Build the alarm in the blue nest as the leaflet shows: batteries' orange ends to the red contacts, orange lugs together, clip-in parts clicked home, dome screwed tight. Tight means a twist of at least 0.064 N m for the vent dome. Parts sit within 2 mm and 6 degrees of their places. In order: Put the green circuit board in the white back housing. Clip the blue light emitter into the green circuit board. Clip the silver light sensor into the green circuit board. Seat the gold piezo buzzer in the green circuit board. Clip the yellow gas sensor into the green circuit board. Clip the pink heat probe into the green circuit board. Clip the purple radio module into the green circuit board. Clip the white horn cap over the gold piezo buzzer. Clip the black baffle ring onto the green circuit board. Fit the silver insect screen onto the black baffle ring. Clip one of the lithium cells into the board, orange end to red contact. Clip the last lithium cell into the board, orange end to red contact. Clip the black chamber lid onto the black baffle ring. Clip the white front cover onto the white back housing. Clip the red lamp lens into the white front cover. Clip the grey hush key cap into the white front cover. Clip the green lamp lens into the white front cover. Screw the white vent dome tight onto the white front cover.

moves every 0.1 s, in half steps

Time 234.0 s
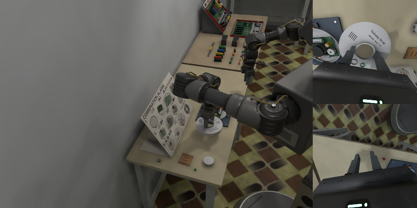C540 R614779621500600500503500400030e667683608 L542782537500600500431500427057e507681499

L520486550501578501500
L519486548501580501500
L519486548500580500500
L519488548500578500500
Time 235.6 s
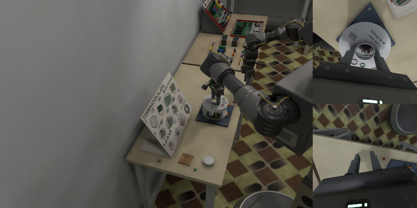C540 R614779620500600500503500400030e667683608 L557777577500600500481500598057e542677524

L504550511500520500500
L501544501
L500528500
hold
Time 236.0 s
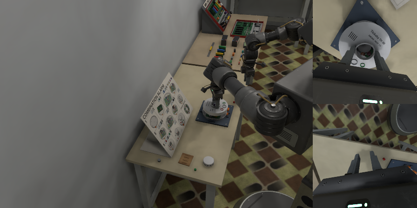C540 R614779621500600500503500400030e667683608 L558785578500600500490500599057e546685525

L500502500
hold
hold
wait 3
L499506499
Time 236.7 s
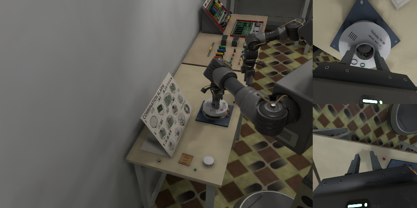C540 R614779621500600500503500400030e667683608 L558785578500600500490500599057e546685525

L497514497
L497518497
L497516497
L499512499
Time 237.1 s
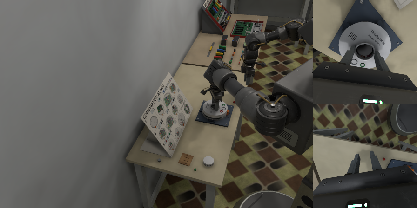C540 R614779621500600500503500400030e667683608 L557789578500600500490500599057e546687525

L499510499
L500508500
L501506499
L501506499
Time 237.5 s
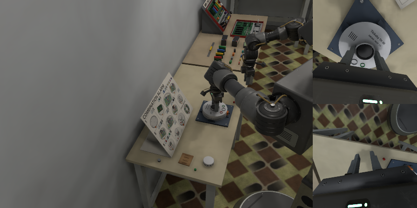C540 R614779621500600500503500400030e667683608 L557790578500600500490500599057e547689525

L500506500
L500506500
hold
hold
L500512500e498518496
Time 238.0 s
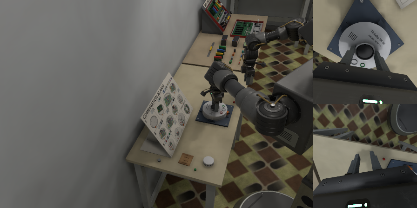C540 R614779620500600500503500400030e667683608 L557791578500600500490500599057e547689525

L500520500e501524496
L500526500e504528496
L500530500e507530498
L500530500
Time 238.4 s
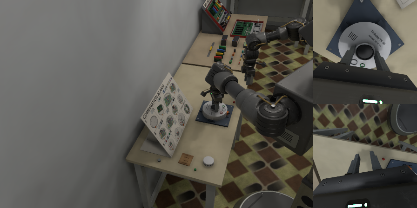C540 R614778620500600501503501400030e667683608 L557792578500600500489500599057e547692525

L500526500
L500512500
L500500500
L500494500
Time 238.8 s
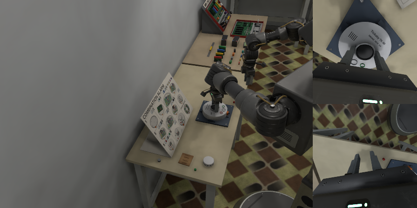C540 R614779620500600500503500400030e667683608 L557792578500600500489500599057e546692525

L501490499
L501490499
hold
L500500500
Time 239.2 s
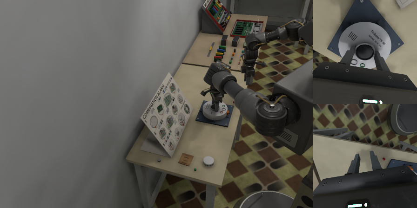C540 R614779620500600500503500400030e667683608 L557790578500600500490500599057e546691525

L500506500
L500506500
hold
hold
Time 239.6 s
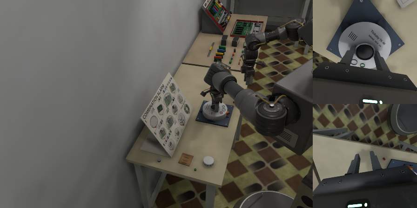C540 R614779621500600500503500400030e667683608 L557791578500600500490500599057e546692525

hold
L499500499500500500510
L499500499500500500505
hold
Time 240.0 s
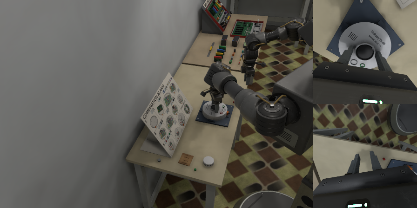C540 R614779621500600500503500400030e667683608 L557791578500600500490500599062e546692525

hold
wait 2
L501490499
R499500499 L500476497500496500500
R493504493 L492460491500478500500
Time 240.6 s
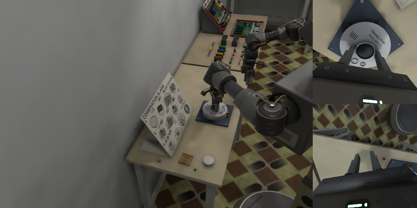C540 R614779621500600500503500400030e667683608 L557789578500600500489500599062e545690524

R486508485 L486454482500458500500
R473516473 L480464474500440500500
R458524463 L477480469500430500500
R445534451 L475494468500426500500
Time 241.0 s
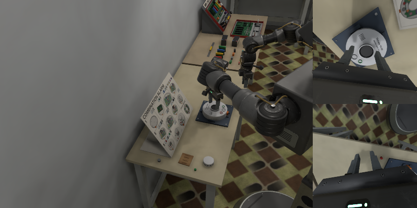C540 R609782616500600500503500400030e662686607 L554782573500600500452500588062e536687521

R438540443 L475498468500424500474
R438538443e436526478 L475498468500422500500
R446534450 L475498468500422500500e459504471
R457530462 L477498466500422500500e462496474
